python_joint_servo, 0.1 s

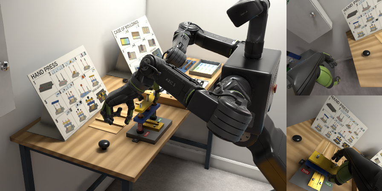R joints 100 7 -91 112 63 -96 105, 404 69 146, 1 1 -100, 100 -1 1, 48, tips 15 15 124, 24 78 126, 6 78 125, -10 40 62, -22 40 58. L joints 45 110 -25 129 86 -73 52, 348 418 235, 1 0 -100, -94 -34 -1, 36, tips 14 -21 124, 24 -72 125, 6 -72 126, -10 -40 66, -21 -39 60. Torso joints 343. Base. Camera -162 1338 828, 38 -82 -43, -90 -43 2
right.servo_j([1.749, 0.121, -1.592, 1.958, 1.100, -1.669, 1.839])
right.gripper.move(0.048)
right.move_thumb(0.015, 0.015, 0.124)
right.move_index(0.024, 0.078, 0.126)
right.move_middle(0.006, 0.078, 0.125)
right.move_ring(-0.010, 0.040, 0.062)
right.move_little(-0.022, 0.040, 0.058)
left.servo_j([0.786, 1.919, -0.432, 2.258, 1.504, -1.276, 0.904])
left.gripper.move(0.036)
left.move_thumb(0.014, -0.021, 0.124)
left.move_index(0.024, -0.072, 0.125)
left.move_middle(0.006, -0.072, 0.126)
left.move_ring(-0.010, -0.040, 0.066)
left.move_little(-0.021, -0.039, 0.060)
torso.move(0.343)
base.move(0.000, 0.000, 0.000)

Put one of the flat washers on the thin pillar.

right.servo_j([1.783, 0.124, -1.546, 1.946, 1.148, -1.693, 1.810])
right.gripper.move(0.047)
right.move_thumb(0.015, 0.016, 0.124)
right.move_index(0.024, 0.079, 0.126)
right.move_middle(0.005, 0.079, 0.125)
right.move_ring(-0.010, 0.040, 0.064)
right.move_little(-0.022, 0.040, 0.059)
left.gripper.move(0.035)
left.move_thumb(0.015, -0.021, 0.124)
